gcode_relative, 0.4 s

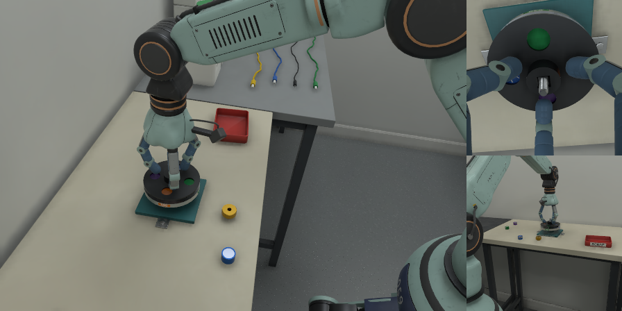R 553 -60 76, 0 0 -100, 59 81 0, 46, tips 0 -31 146, 27 15 147, -27 15 146. Camera 392 411 547, 7 -76 -65, -98 -16 8

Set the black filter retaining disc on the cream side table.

G91 G1 X0.4 Y-0.5 Z-2.2 A0.0 B0.0 C0.0 S27.3
M100 (thumb) 0.0 11.4 0.0
M100 (index) -10.2 -6.3 0.0
M100 (middle) 10.9 -6.4 0.0
